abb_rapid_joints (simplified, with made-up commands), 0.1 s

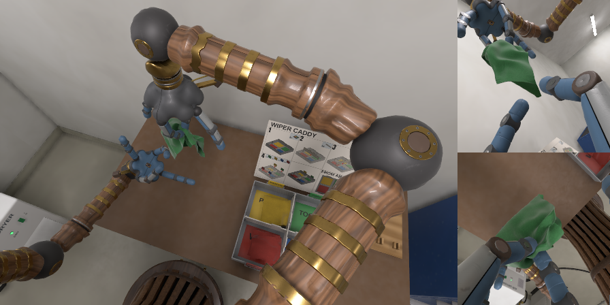R joints 31 98 -81 114 101 -94 -88, 571 -27 541, 0 1 -100, -99 14 0, 0, tips 0 -7 179, 116 0 177, -2 12 180, -116 0 177. L joints 75 9 -84 77 145 -94 -14, 536 66 347, 0 -70 71, -100 0 0, 27, tips 0 24 179, 146 0 157, 0 -23 179, -146 0 158. Torso joints 590. Base. Camera 257 -259 1090, 45 15 -88, 31 -95 0
T_ROB_R: MoveAbsJ [30.9,97.9,-81.3,113.7,100.6,-94.3,-88.2], v10, fine, tool0;
T_ROB_R: g_MoveTo 0.0;
T_ROB_R: Set_thumb [0.0,-7.2,178.7];
T_ROB_R: Set_index [115.7,0.1,177.2];
T_ROB_R: Set_middle [-1.9,11.7,179.9];
T_ROB_R: Set_ring [-115.7,0.0,177.2];
T_ROB_L: MoveAbsJ [75.1,9.4,-84.1,76.6,145.1,-94.2,-13.6], v10, fine, tool0;
T_ROB_L: g_MoveTo 27.5;
T_ROB_L: Set_thumb [0.0,23.8,179.2];
T_ROB_L: Set_index [145.7,0.0,157.5];
T_ROB_L: Set_middle [0.0,-23.3,178.7];
T_ROB_L: Set_ring [-145.9,0.0,157.5];
Set_torso [589.6];
Set_base [0.0,0.0,0.0];

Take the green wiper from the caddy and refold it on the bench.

T_ROB_R: MoveAbsJ [30.6,97.7,-80.9,113.5,100.4,-94.8,-95.7], v30, fine, tool0;
T_ROB_R: Set_thumb [0.0,22.6,156.8];
T_ROB_R: Set_index [116.1,0.1,176.5];
T_ROB_R: Set_middle [0.3,-32.2,144.0];
T_ROB_R: Set_ring [-115.7,0.0,177.1];
T_ROB_L: MoveAbsJ [72.3,8.3,-82.8,76.2,146.9,-94.0,-14.9], v150, fine, tool0;
T_ROB_L: g_MoveTo 27.7;
T_ROB_L: Set_thumb [0.0,24.3,179.2];
T_ROB_L: Set_middle [-0.6,-23.9,178.9];
T_ROB_L: Set_ring [-145.8,0.0,157.2];
Set_base [0.0,-0.1,0.0];
